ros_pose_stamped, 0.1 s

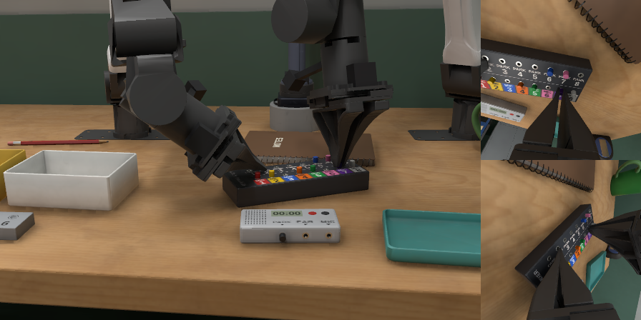R 336 -52 35, -16 77 -62, -12 61 78, 0. L 321 52 39, 25 10 -96, -37 93 1, 6. Camera 1034 -13 263, -95 -9 -30, -8 100 -2
right_pose: {position: {x: 0.3365, y: -0.0523, z: 0.0347}, orientation: {x: 0.088, y: -0.896, z: -0.432, w: 0.048}}
right_gripper: {position: 0.0000}
left_pose: {position: {x: 0.3211, y: 0.0517, z: 0.0392}, orientation: {x: -0.187, y: 0.973, z: 0.028, w: 0.133}}
left_gripper: {position: 0.0055}

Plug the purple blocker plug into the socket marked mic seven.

right_pose: {position: {x: 0.3365, y: -0.0524, z: 0.0347}, orientation: {x: 0.088, y: -0.897, z: -0.431, w: 0.048}}
left_pose: {position: {x: 0.3209, y: 0.0520, z: 0.0392}, orientation: {x: -0.186, y: 0.973, z: 0.029, w: 0.132}}
left_gripper: {position: 0.0205}
